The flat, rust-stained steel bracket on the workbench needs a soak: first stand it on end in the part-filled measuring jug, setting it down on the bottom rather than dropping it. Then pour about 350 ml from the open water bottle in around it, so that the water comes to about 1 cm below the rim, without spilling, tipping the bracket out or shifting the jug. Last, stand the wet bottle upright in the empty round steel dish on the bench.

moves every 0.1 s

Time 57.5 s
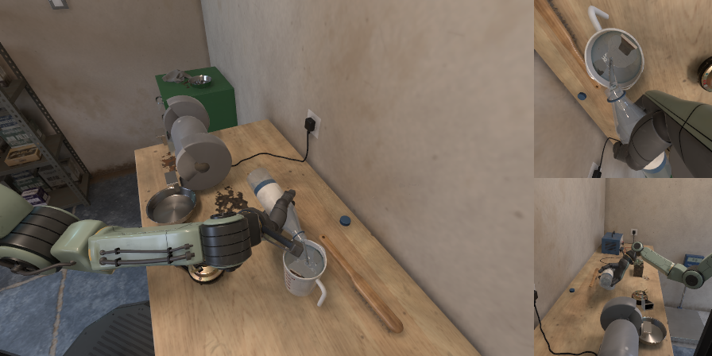C543 R513611348552503585486599505017t519536646i527571648m506572649r484587645e399592309

R499499499501500501500
hold
R500502501496500497500
R499507502491500494500
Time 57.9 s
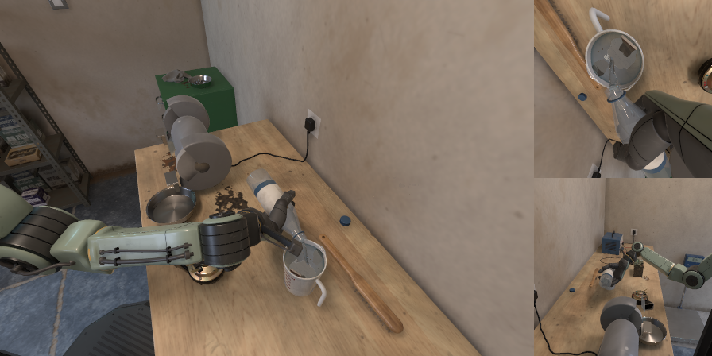C543 R513612348552505585489599502017t519536646i527571648m506572649r484587645e399592309

R499509502487500493500
R499510502485500491500
R499508501484500490500
R499507499484500491500
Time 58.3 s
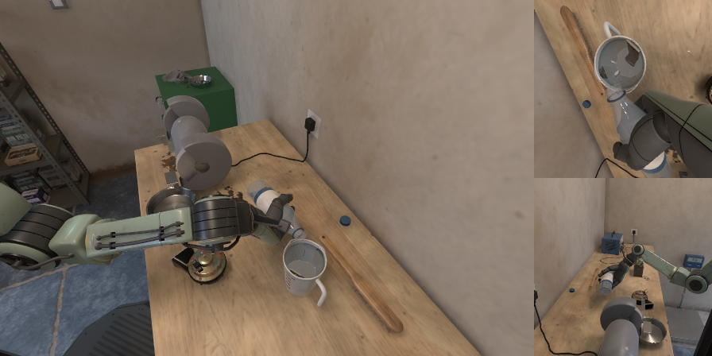C543 R513617349553517583502598479017t519535646i527571648m506572649r484587645e394594312

R500504500484500491500
R500501501485500490500
R499498502485500490500
R498496502485501491500
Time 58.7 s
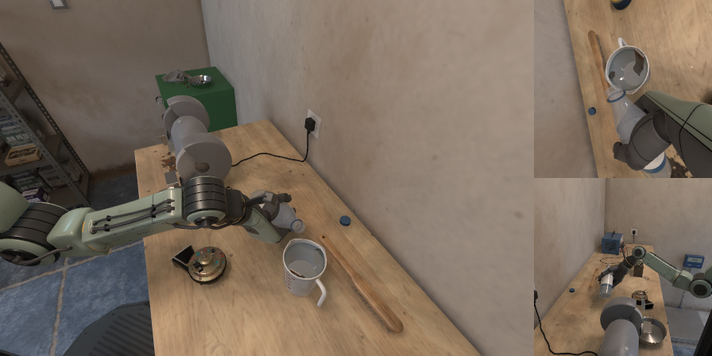C543 R513617349556528578517588456017t519535646i527570648m506572649r484587645e389597316

R499497501490501494500
hold
R500499500500500500500
R500500500500500500500
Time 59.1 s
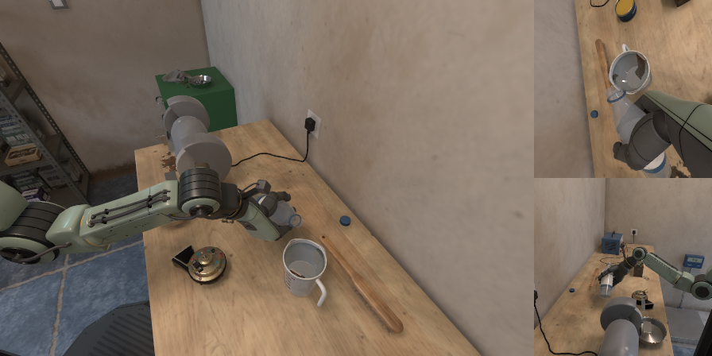C543 R513617349558531575520585450017t519535646i527570648m506572649r484587645e387597317

hold
hold
R499499500
hold
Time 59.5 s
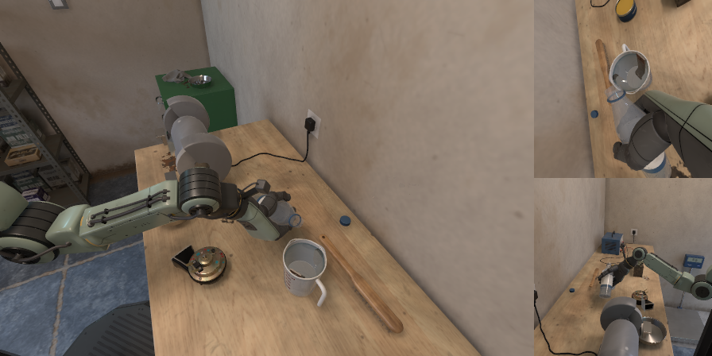C543 R512617349558531575520584450017t519535646i527570648m506572649r484587645e387598317

hold
hold
hold
hold
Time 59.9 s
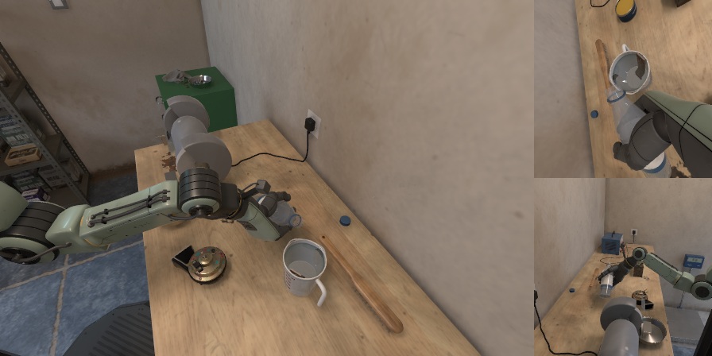C543 R513617349558531575520585450017t519535646i527570648m506572649r484587645e387598317

hold
hold
hold
hold
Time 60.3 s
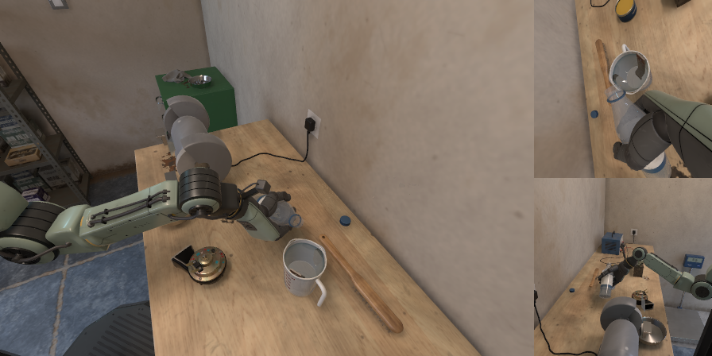C543 R513617349558531575520585450017t519535646i527570648m506572649r484587645e387598317

hold
hold
hold
hold
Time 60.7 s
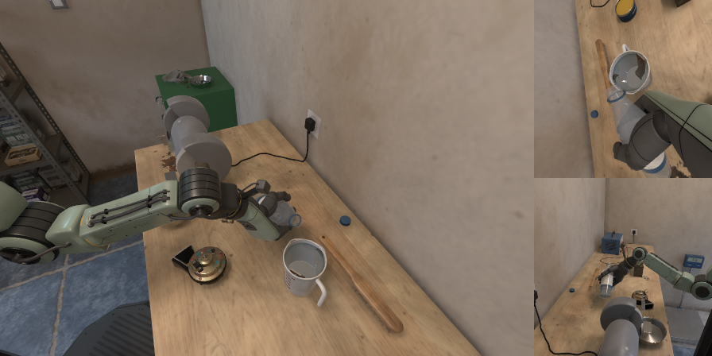C543 R513617349558531575520585450017t519535646i527570648m506572649r484587645e387598317

hold
hold
hold
hold
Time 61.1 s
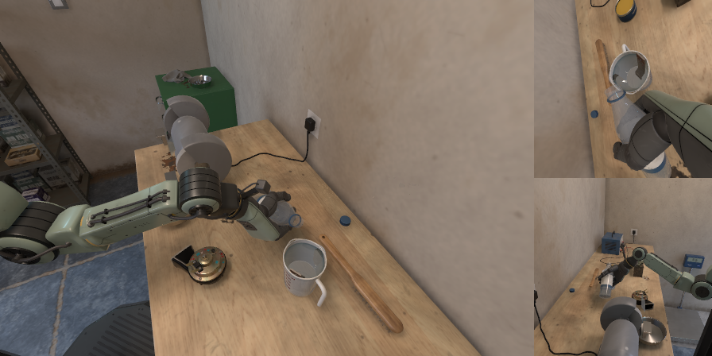C543 R513617349558531575520585450017t519535646i527570648m506572649r484587645e387598317

hold
hold
hold
hold
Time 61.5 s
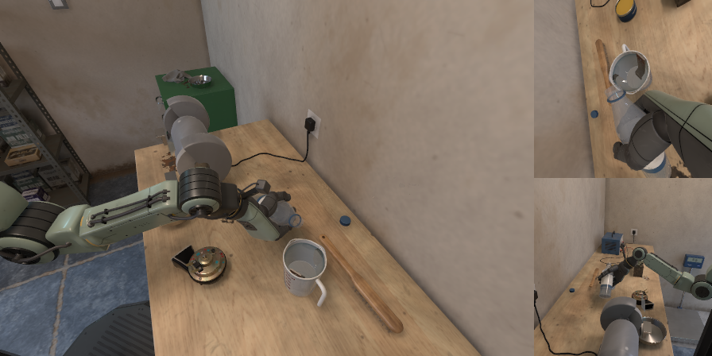C543 R513617349558531575520585450017t519535646i527570648m506572649r484587645e387598317

hold
hold
hold
hold
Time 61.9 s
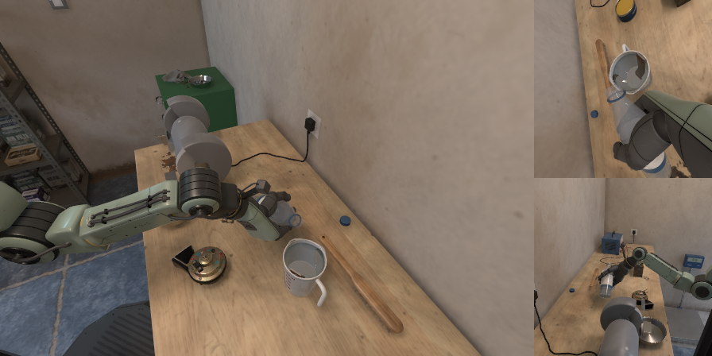C543 R513617349558531575520585450017t519535646i527570648m506572649r484587645e387598317

hold
hold
R499496501496500497500
R499492501491500494500
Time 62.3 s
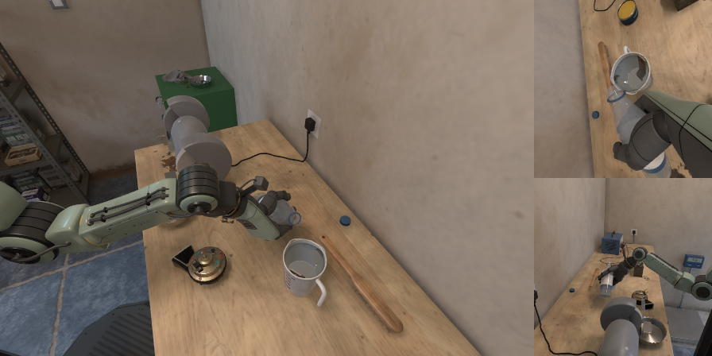C543 R512616349559532574523581447017t519535646i527570648m506572649r484587645e386598317

R498489502488500493500
R497486502487500492500
R489482503487501492500
R477481505488502494500
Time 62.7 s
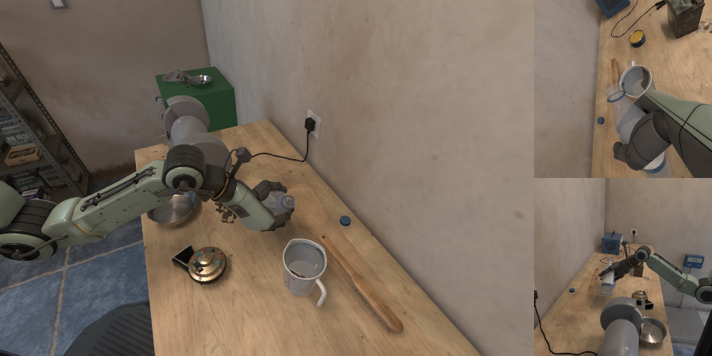C543 R509610349564540566530566431017t519535646i527570648m506572649r484587645e382599320

R464485507489503494500
R455490508489503494500
R451494509488503494500
R451495510487504494500
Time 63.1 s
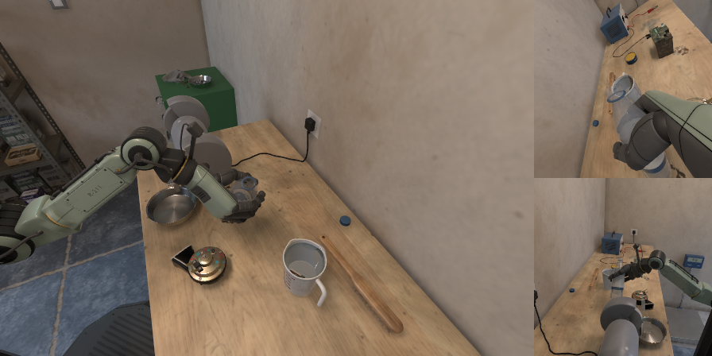C543 R490606353571545555532549419017t519535646i527570648m506572649r484587645e366603320

R451497509486504494500
R451499509486504493500
R452499509487504493500
R453499509487504494500
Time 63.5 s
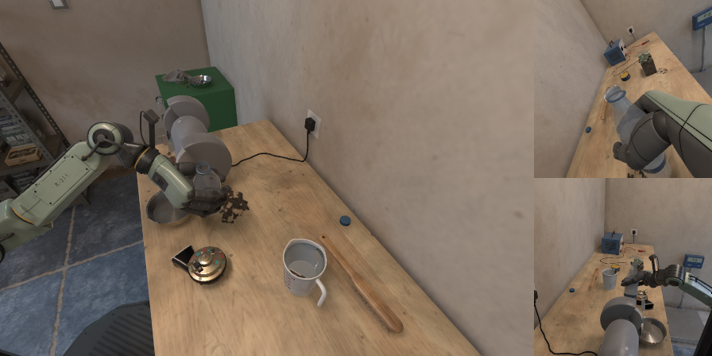C543 R469604356579548539530527408016t519535646i527570648m506572649r484587645e350605315

R455500510487504494500
R456501511488503494500
R457501512489503495500
R458501513490503496500
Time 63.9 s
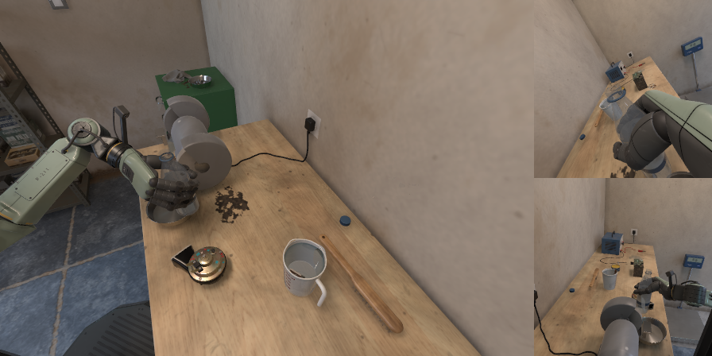C543 R449604360585546526526507404016t519535646i527570648m506572649r484587645e344605308

R460503514493502497500
R463504512496501498500
R470504511
R477505510499500501500
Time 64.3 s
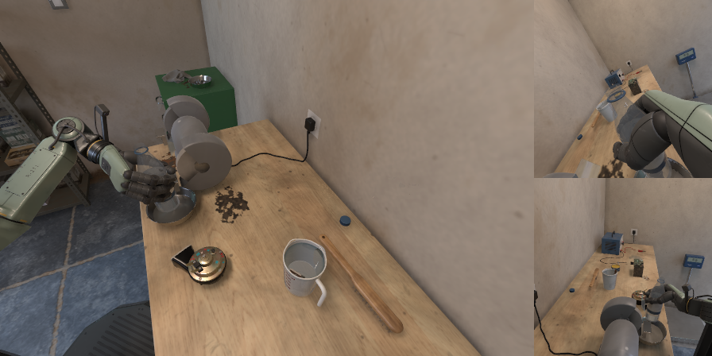C543 R434605365587545522524500403016t519535646i527570648m506572649r484587645e345604305

R486505508
hold
R499502501
hold
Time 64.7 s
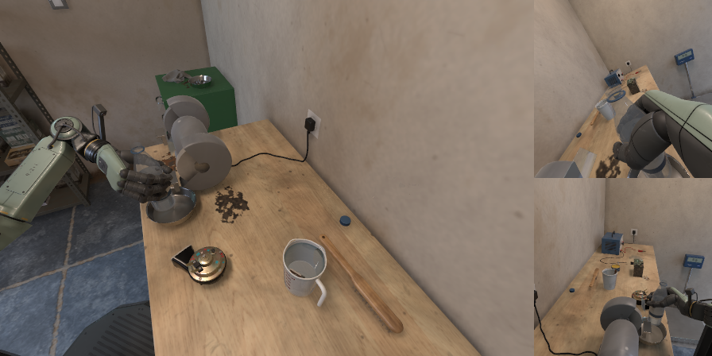C543 R432606367586545522524500403016t519535646i527570648m506572649r484587645e346604305

hold
R499507502
R498515503
R498519503500500501500
